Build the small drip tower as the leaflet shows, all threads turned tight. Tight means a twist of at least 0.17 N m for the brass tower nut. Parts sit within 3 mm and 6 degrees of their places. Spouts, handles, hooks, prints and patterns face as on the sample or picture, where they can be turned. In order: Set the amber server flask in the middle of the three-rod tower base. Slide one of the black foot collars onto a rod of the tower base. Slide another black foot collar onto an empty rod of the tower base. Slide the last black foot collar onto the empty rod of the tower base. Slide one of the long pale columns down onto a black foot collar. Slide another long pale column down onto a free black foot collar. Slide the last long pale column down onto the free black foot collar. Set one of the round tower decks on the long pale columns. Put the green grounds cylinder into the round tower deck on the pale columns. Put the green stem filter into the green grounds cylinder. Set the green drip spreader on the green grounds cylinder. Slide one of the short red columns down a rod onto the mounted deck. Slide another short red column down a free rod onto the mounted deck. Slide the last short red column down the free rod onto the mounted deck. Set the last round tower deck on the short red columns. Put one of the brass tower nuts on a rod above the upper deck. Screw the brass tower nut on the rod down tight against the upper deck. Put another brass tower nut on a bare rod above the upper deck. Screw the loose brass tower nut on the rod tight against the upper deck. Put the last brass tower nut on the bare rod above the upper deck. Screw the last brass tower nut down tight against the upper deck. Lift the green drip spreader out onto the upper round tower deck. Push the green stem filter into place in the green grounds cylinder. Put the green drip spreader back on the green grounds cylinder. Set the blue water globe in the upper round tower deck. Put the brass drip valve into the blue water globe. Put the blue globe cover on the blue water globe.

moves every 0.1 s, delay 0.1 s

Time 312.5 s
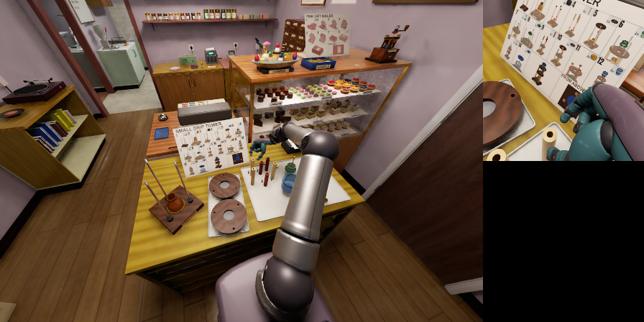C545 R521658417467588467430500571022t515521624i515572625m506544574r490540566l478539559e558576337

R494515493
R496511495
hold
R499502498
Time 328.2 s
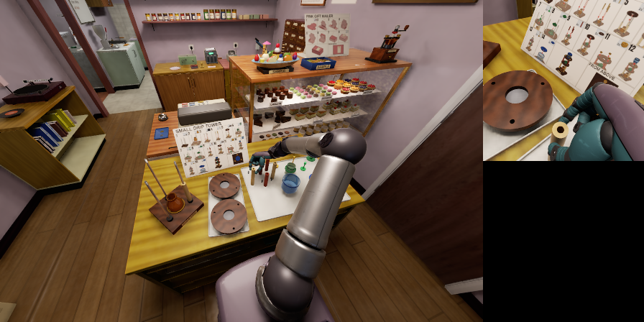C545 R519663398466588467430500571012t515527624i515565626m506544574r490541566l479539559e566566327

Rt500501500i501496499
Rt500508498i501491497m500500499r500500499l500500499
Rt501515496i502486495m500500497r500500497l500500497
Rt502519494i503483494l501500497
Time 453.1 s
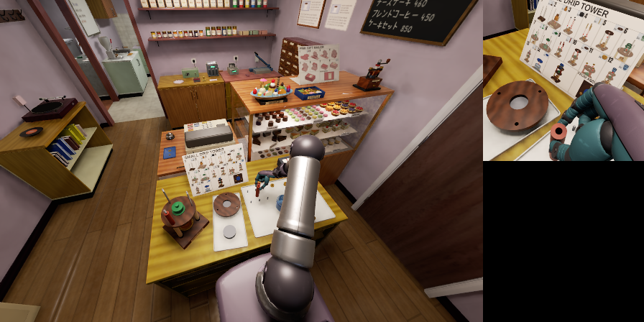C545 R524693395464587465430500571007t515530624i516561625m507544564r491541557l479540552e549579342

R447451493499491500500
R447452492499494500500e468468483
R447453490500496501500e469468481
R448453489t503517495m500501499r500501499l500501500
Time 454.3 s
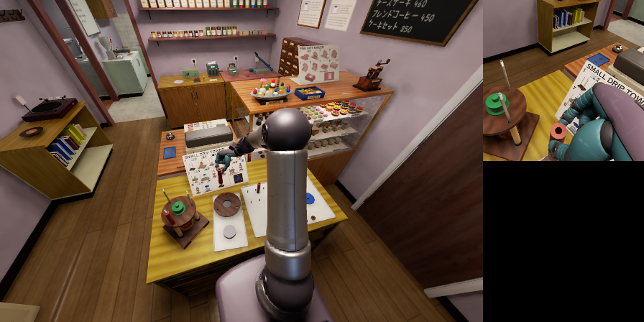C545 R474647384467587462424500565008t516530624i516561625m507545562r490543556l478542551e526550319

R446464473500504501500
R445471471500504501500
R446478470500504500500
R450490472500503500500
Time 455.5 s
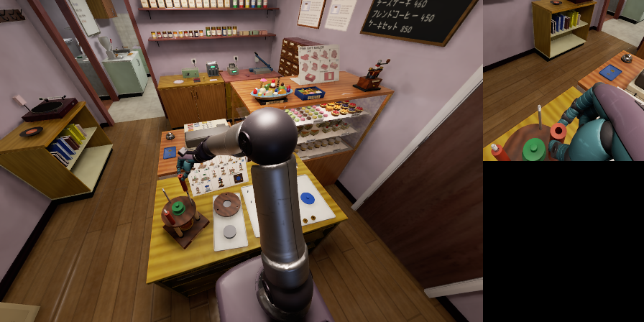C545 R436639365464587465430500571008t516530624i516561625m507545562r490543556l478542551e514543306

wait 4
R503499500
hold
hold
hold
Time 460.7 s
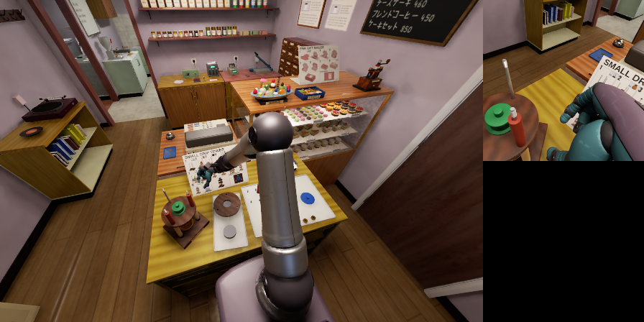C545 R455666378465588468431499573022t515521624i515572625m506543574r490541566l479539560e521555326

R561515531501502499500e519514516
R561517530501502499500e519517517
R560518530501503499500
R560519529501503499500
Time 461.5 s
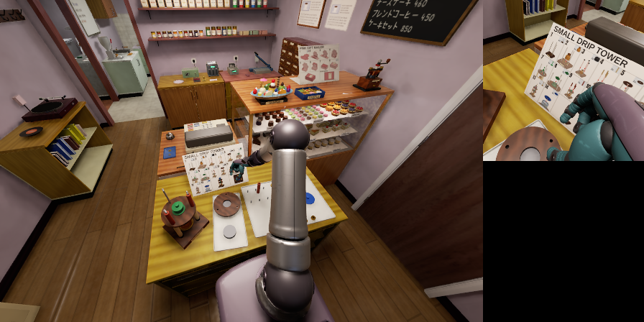C545 R495677399465589471435500576022t515521624i515572625m506543574r490541566l479539560e536567337

R558525528501504499500
R557527527501504499500
R556530527501504499500
R553533525501504498500
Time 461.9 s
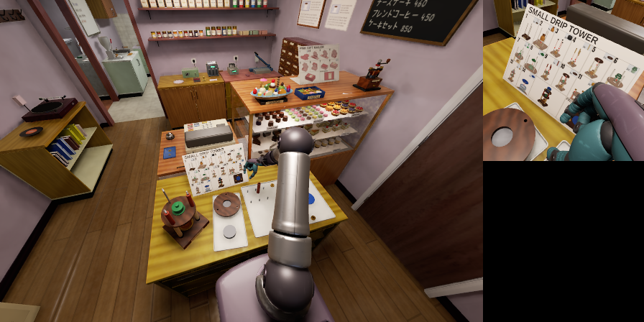C545 R514686409465590473439500579022t515521624i515572625m506543574r490541566l479539560e543577343

R550537523501505498500
R542540520501505498500
R533541515501505499500
R522537510502504499500
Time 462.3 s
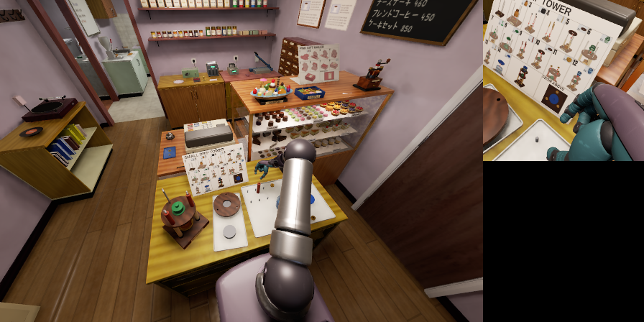C545 R532698418465590475443500582022t515521624i515572625m506543574r490541566l479539560e551592348

R512529504502503499500e504526506
R505519501501502499500e499515503
hold
hold
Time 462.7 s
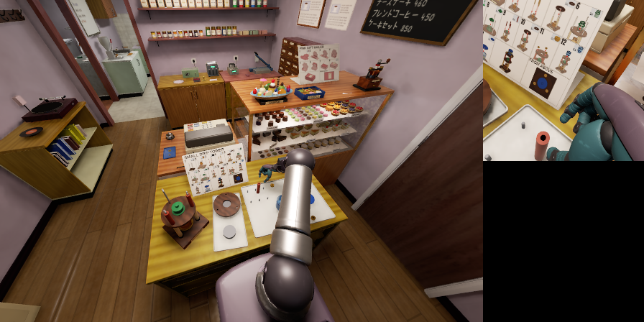C545 R537709420465591478446500584022t515521624i515572625m506543574r490541566l479539560e554602350

hold
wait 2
R499500499
R498500499
hold
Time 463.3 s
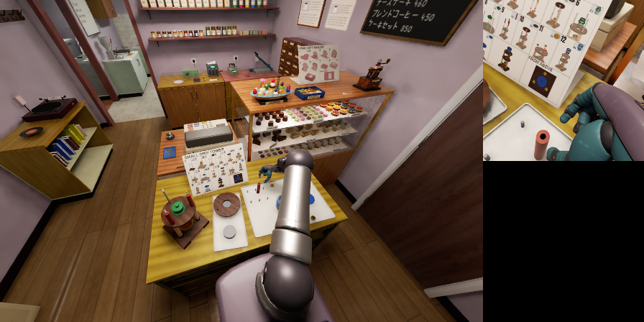C545 R537710420465591478446500584022t515521624i515572625m506543574r490541566l479539560e554603350

R498499498
hold
hold
R500499499
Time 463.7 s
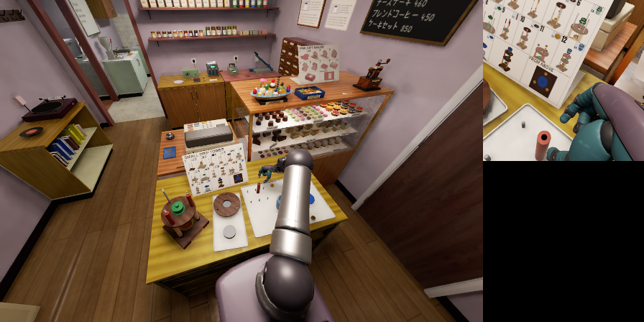C545 R537710420465591478446500584022t515521624i515572625m506543574r490541566l479539560e553603350

hold
R499502499
R497506497
R495512496
R493517494
R492520494
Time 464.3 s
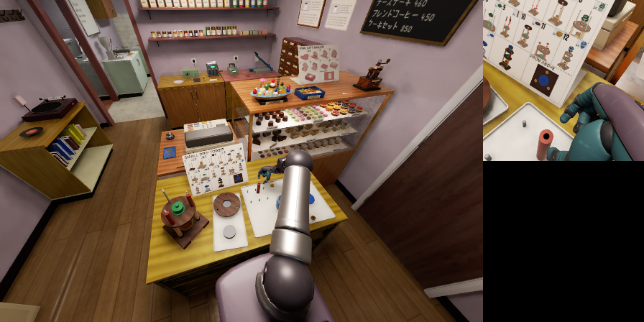C545 R536713420465591478446500584022t515521624i515572625m506543574r490541566l479539560e553604350

R491520494
R492518495
R494513496
R497508496
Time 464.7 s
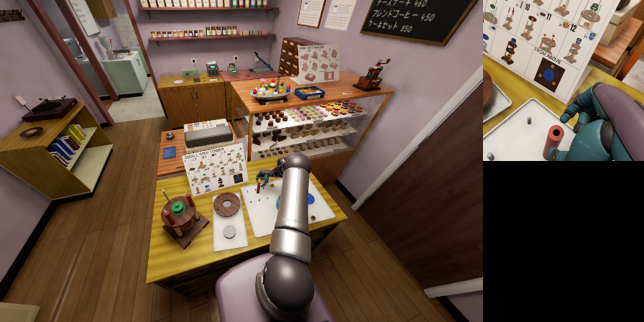C545 R533720418465591478446500584022t515521624i515572625m506543574r490541566l479539560e553608351

hold
hold
hold
Rt500505500i500495500
hold
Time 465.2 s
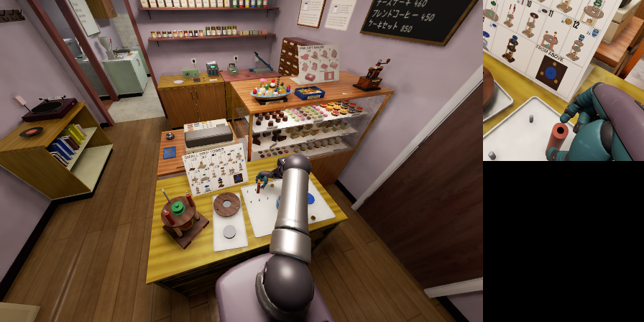C545 R533721418465591478446500584022t515521624i515572625m506543574r490541566l479539560e553609351

Rt500505500i500494500
Rt500504500i500494500
Rt500504500i500494500
Rt500504500i500494500
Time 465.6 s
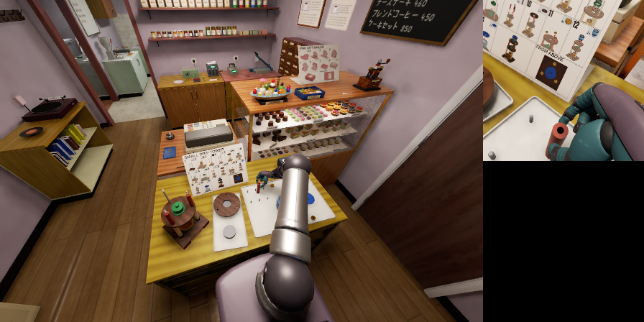C545 R533721418465591478446500584012t515527624i515565626m506543574r490541566l479539560e554609351

Rt500504500i501494500
Rt500502500i500496499
Rt501509498i502490497m500500498r500500498l500500498
Rt501516495i502485494m500500497r500500497
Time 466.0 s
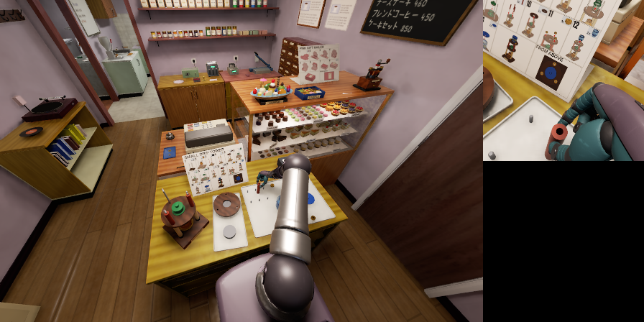C545 R533721418465591478446500584009t515528625i515562626m506543574r490541566l479539560e554609351

R499497499t502518494i503484494l501500497
R499492499t502519494i503483494m500500497r500500497
R499484499m500500497r500500497l501501497
R498475498m500500497
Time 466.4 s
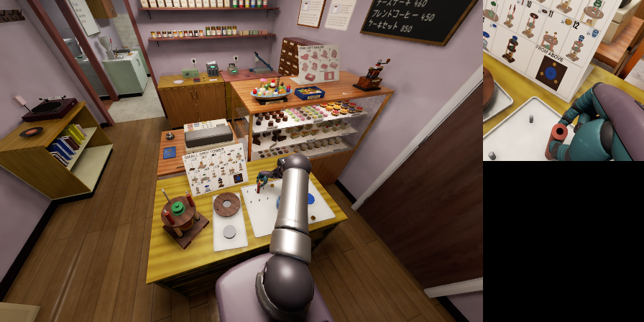C545 R533721418465591478446500584007t515530624i516561625m507544571r490540563l479539557e553609351

R495467497m500500497r500500497l500500498
R489461495m500500497r500500497l500500498
R480456492
R471453488m500500497r500501497l500501498e481453489
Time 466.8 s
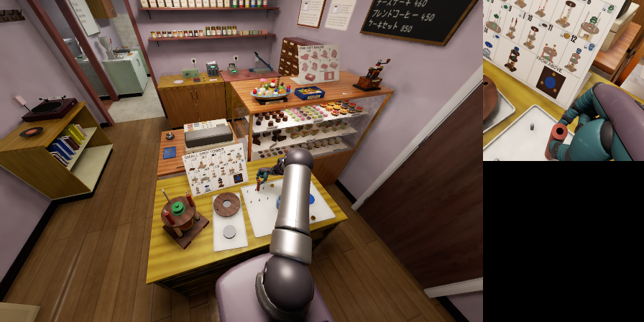C545 R532711417465591478446500584007t515530624i516561626m507544568r490540560l479540554e553600350

R462452485
R457453482m500500497
R453454481m500501498r499501499l500501499
R452455480
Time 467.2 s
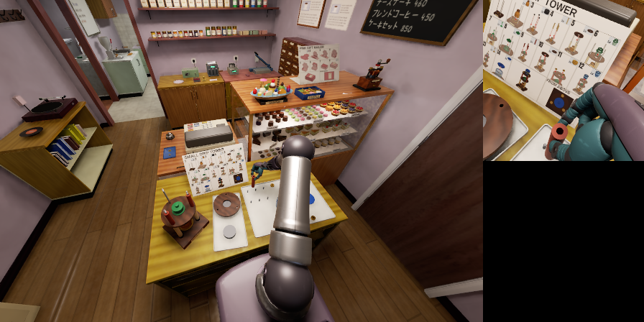C545 R520696413465591478447500585007t515530624i516561626m507544565r490541557l479541552e546583345

R451457479499500501500
R451458479m500500499r500501499
R450458479e473464476
R450458479e472466474
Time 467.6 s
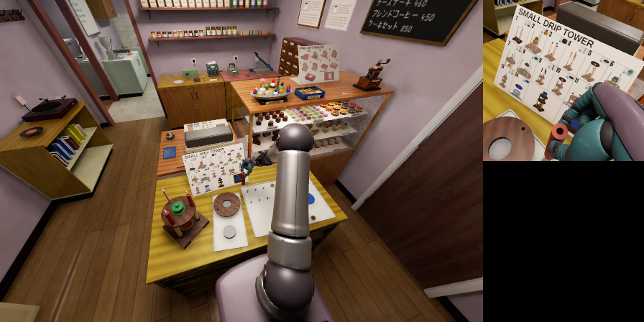C545 R504681407465591478447500585008t515530624i516561626m507545563r490542556l478542551e539569338

R449459478e472468473
R450460478
R450460478
R449461478
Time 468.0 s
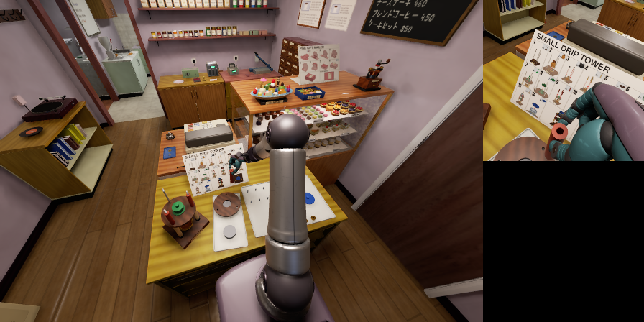C545 R487667400465591478447500585008t515530624i516561626m507545563r490542556l478542551e530558329

R448461478
R448462478
R448463477
R448464477
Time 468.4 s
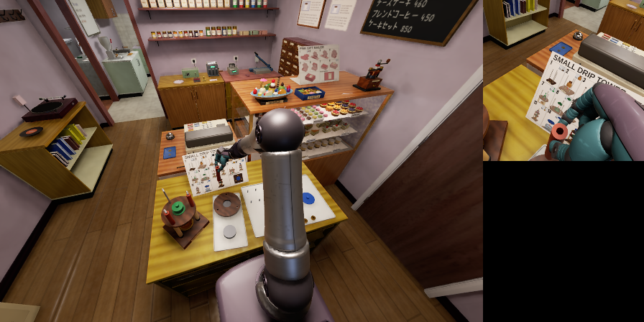C545 R469654393465591478447500585008t515530624i516561626m507545563r490542556l478542551e522550319

R447465477
R446466478
R445467478
R444469477
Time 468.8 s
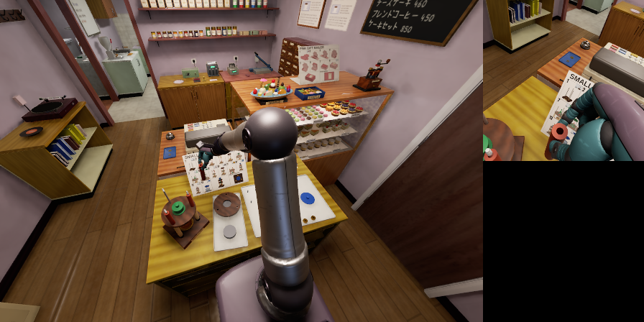C545 R449641385465591478447500585008t515530624i516561626m507545563r490542556l478542551e514544308

R443473477501500500500e473497477
R442476477e471499480
R442482477
R442488477
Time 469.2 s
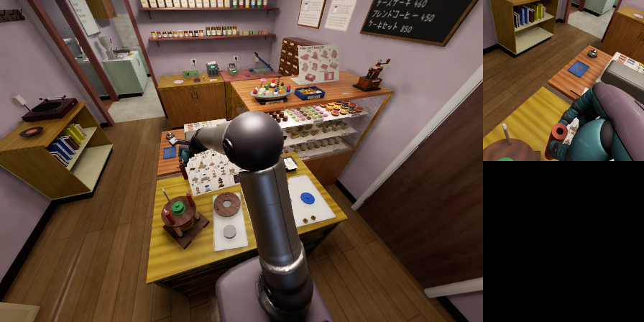C545 R429632378465591478447500585008t515530624i516561626m507545563r490542556l478542551e504543301

R446498479
R452506482
R463514486
R474518490
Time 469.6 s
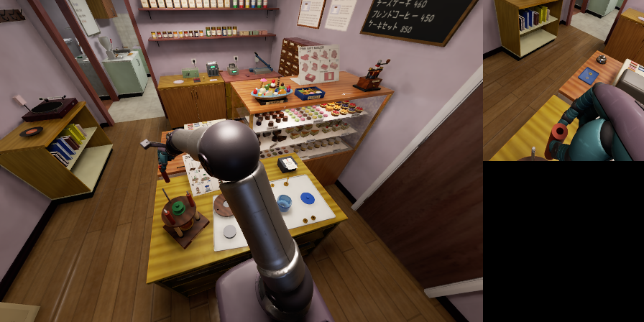C545 R413632372465591478447500585008t515530624i516561626m507545563r490542556l478542551e497546299

R485518494
R494516496500500500500
R499511498
hold
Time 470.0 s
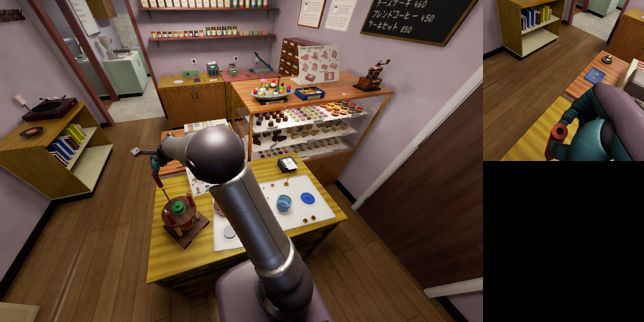C545 R405638369465591478447500585008t515530624i516561626m507545563r490542556l478542551e492549301

hold
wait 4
R503498499
hold
hold
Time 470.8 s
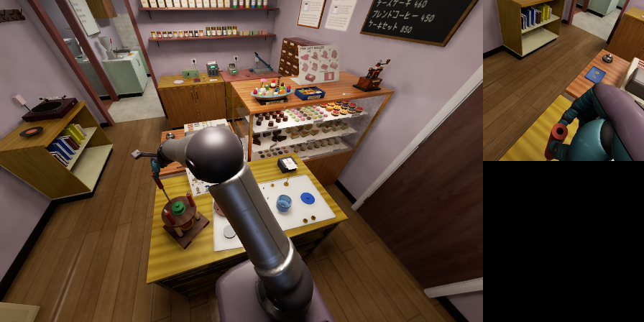C545 R405639369465591478447500585008t515530624i516561626m507545563r490542556l478542551e492549301

hold
hold
R502501500
R502503500
R502506500
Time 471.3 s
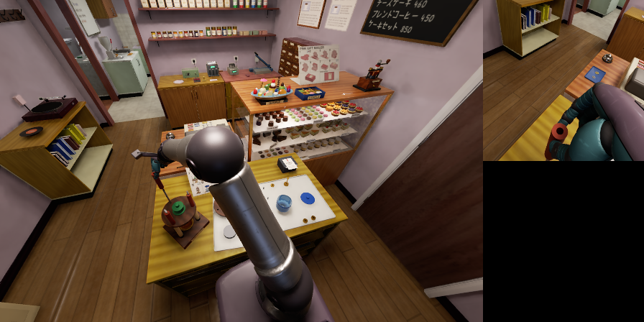C545 R405640369465591478447500585008t515530624i516561626m507545563r490542556l478542551e492549301

R502508500t503518495
R502510500
R502512500
R502517500
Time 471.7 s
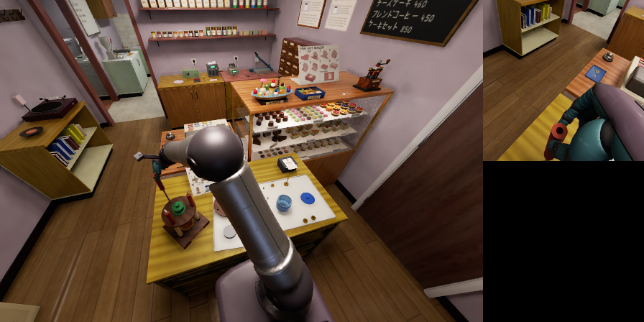C545 R406643369465591478447500585008t517530624i516561626m507545563r490542556l478542551e492550303

R502523499
R502530500
R502534499
R502538499
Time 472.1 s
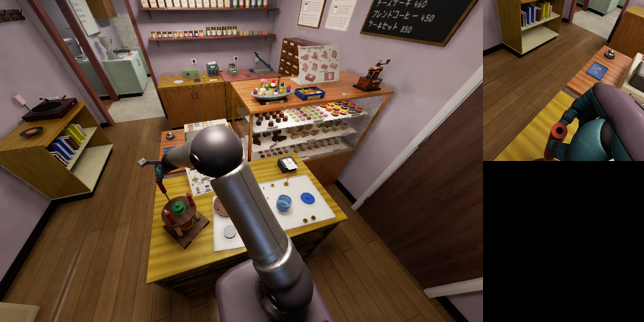C545 R406651370465591478447500585008t517530624i516561626m507545563r490542556l478542551e492552307

R501539499
R501539499
R502538499
R502534499
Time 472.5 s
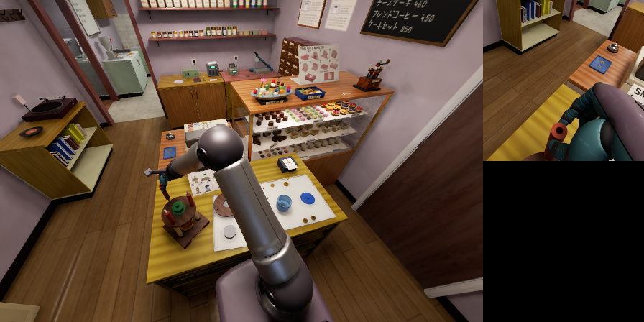C545 R406664369465591478447500585008t517530624i516561626m507545563r490542556l478542551e492558316

R502528499t500517495
R501520499
R501513499t500513496i502487496
Rt500505499i500495499
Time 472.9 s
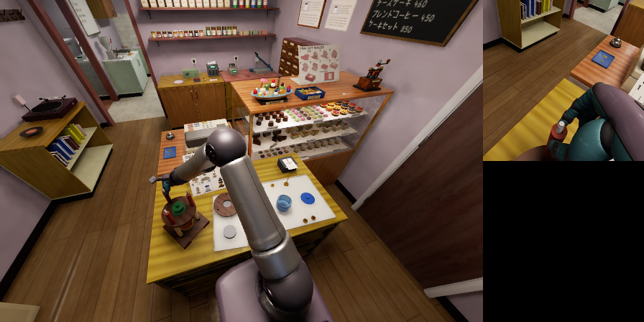C545 R406674369465591478446500584008t516530624i516561626m507545563r490542556l478542551e494565325

R502502500t501499500i500501500
Rt501497500i500503500
Rt500495500i500505500
Rt499492499i500509499m500499505r500500503l500499501
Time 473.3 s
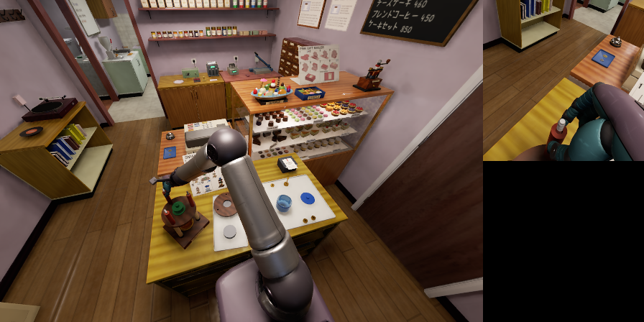C545 R406675369465591478447500585011t517528625i516563626m507545563r490542556l478542551e494566327

Rt498495500i499507500m500499506r500499504l501498505
Rt499498500m499501507r500498507l500499504
Rt499501500i500501500m499500506r500500504l500499503
Ri500499500m500500502r500500504l500500502
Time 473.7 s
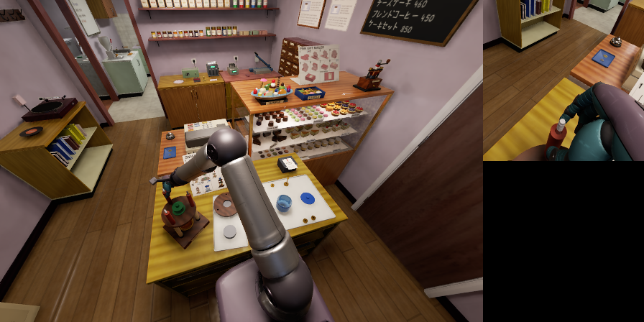C545 R406675369465591478447500585021t516522624i515571626m506544570r490541562l478540555e494566327

Rm500500502r500500502
Rm500500502r500500502l500500502
Rr500500502
Rm500500502l500500502
Rm500500502r500499501
R503496500501500499500r500499501l501500501
R505490501
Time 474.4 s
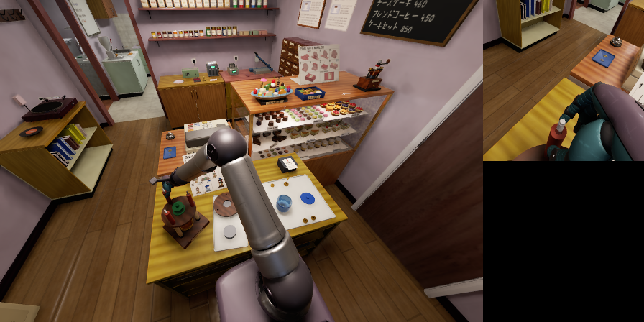C545 R406675369465591478447500585019t515523624i515571626m506544573r490541566l478540558e494566327

R509481503501501498500l501499501
R514473506502502498500
R517469507503503496500
R517471507503503496500
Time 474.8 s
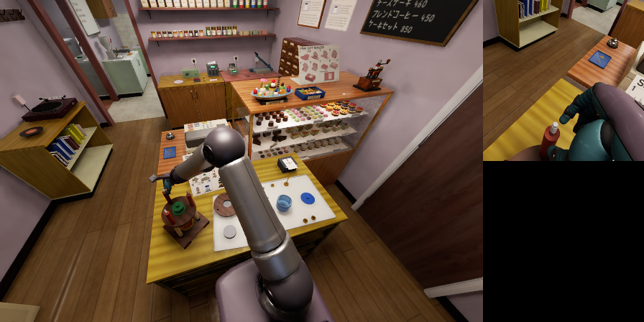C545 R408669371467592480448499585019t515523624i515571626m506543574r490540566l479539560e493560319

R514478504502503496500
R508487503
R505494501
hold
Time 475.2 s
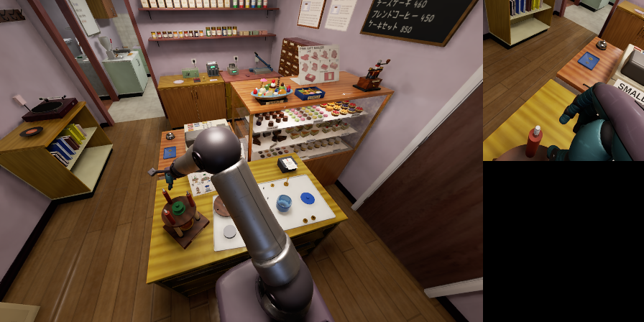C545 R412662373470594483450500587019t515523624i515571626m506543574r490540566l479539560e490556312

hold
hold
hold
Rt500496501i500505501m500500504
Rt499486502i500517501m499504521
